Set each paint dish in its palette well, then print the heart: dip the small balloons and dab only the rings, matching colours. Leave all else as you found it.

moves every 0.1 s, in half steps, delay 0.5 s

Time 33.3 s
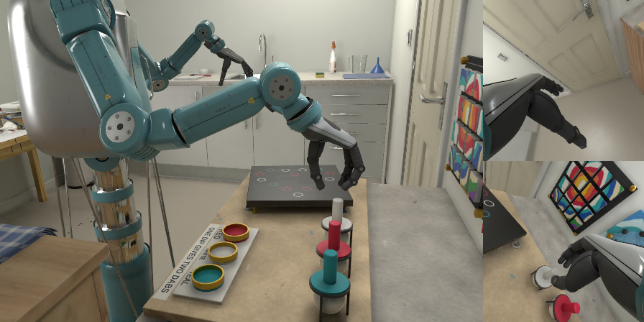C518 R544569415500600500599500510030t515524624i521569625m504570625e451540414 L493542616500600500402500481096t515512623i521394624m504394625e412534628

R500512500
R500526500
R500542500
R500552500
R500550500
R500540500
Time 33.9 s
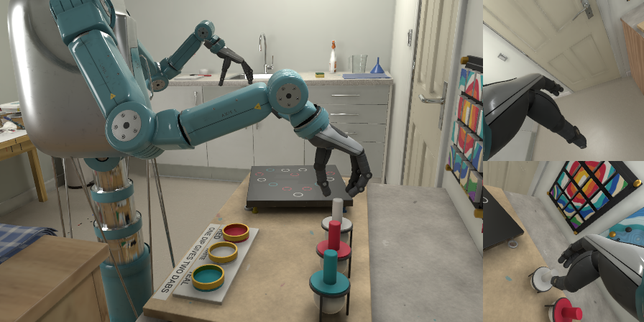C518 R546572415500600500600500510031t515524624i521570625m504570625e453540415 L493542616500600500402500481096t515512623i521394624m504394625e412534628

R498524499
R500514500
R500506500
hold
hold
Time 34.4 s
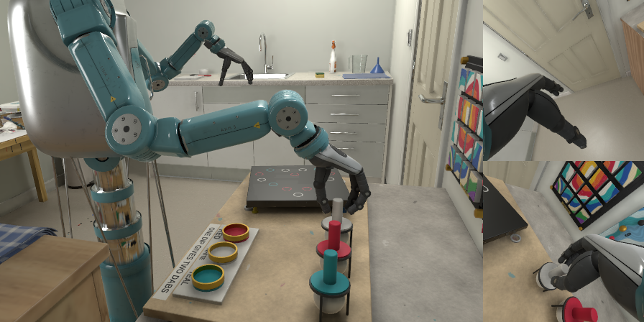C518 R546582415500600500600500510031t515524624i521570625m504570625e452542417 L493542616500600500402500481096t515512623i521394624m504394625e412534628

Rt500505500i500495500m500496500
hold
Ri500495500m500495500
Rt500504500i500495500m500495500
Rt500504500i500495500m500495500
Ri500495500m500495500
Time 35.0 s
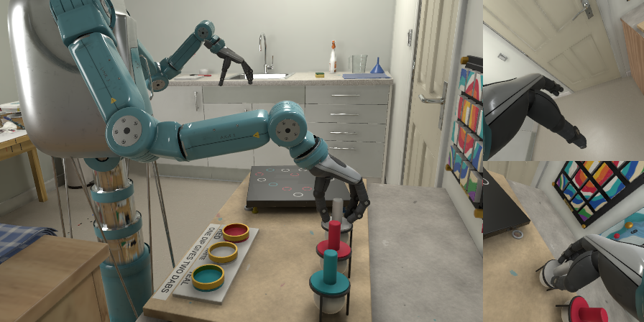C518 R546586415500600500600500510031t515524624i521570625m504570625e451542418 L493542616500600500402500481096t515512623i521394624m504394625e412534628

Rt500499500m500495500
Ri499500500m500498500
Rt500502500i500499500m500501500
hold
hold
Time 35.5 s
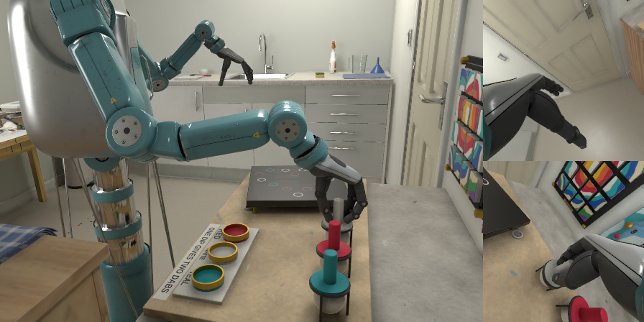C518 R546586415500600500600500510017t515530624i521562625m504562625e451542418 L493542616500600500402500481096t515512623i521394624m504394625e412534628

Ri500499499
hold
hold
hold
R500486500
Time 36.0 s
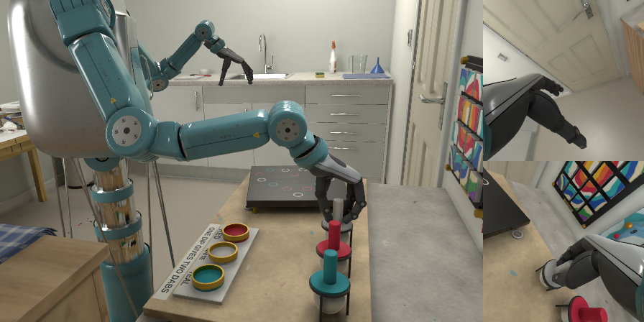C518 R546586415500600500600500510015t515530625i521561626m504561625e451542418 L493542616500600500402500481096t515512623i521394624m504394625e412534628

R500470500
R501452498
R498442499
R484444499
R466456497
R441468492e453512483
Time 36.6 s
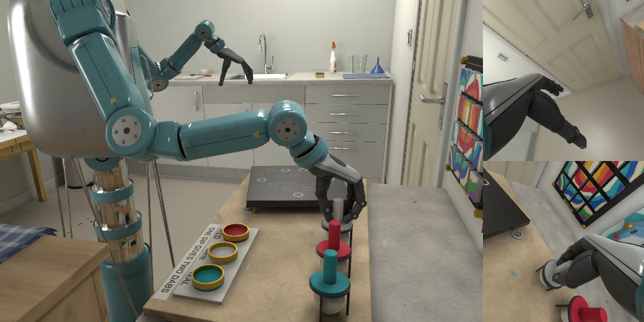C518 R546585415500600500600500510015t515531625i521561625m504561626e451542418 L493542616500600500402500481096t515512623i521394624m504394625e412534628

R421478488
R405488487
R398494487
R396500486
R396504486
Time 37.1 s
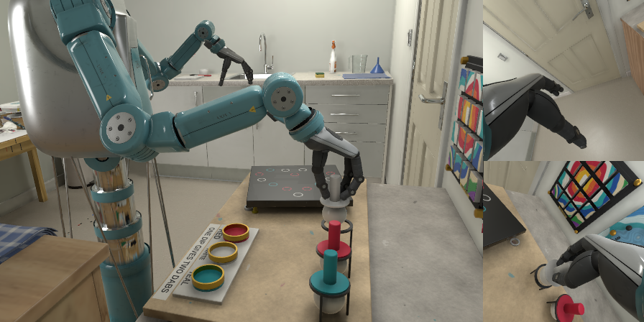C518 R543572414500600500600500510015t515531625i521561625m504561626e449541414 L493542616500600500402500481096t515512623i521394624m504394625e412534628

R396508486
R399512486
R408514487e410504520
R418516489e421502525
R441516492
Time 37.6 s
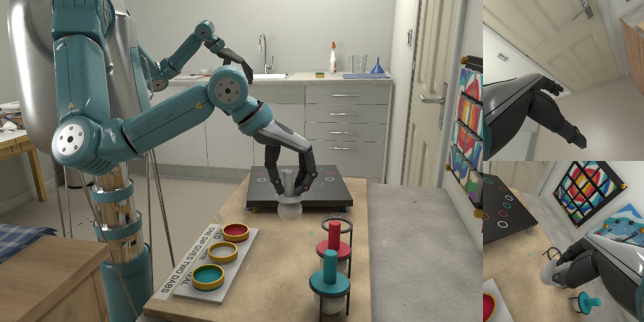C518 R519568411501600500600499509015t515531625i521561625m504561626e428545410 L493542616500600500402500481096t515512623i521394624m504394625e412534628

R463516495
R481510497
hold
hold
hold
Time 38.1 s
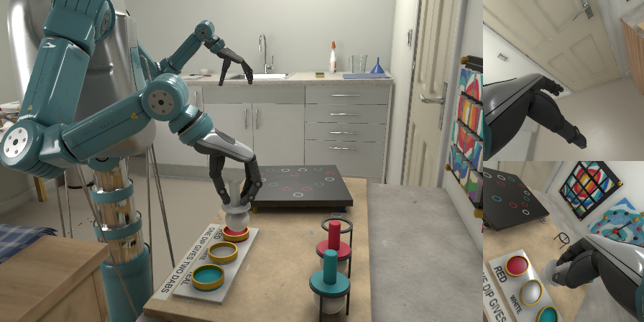C518 R494571408500600500600500509015t515531625i521561625m504561626e403546413 L493542616500600500402500481096t515512623i521394624m504394625e412534628

R498514499
R497528498
R496540499
R498544499
R500538500
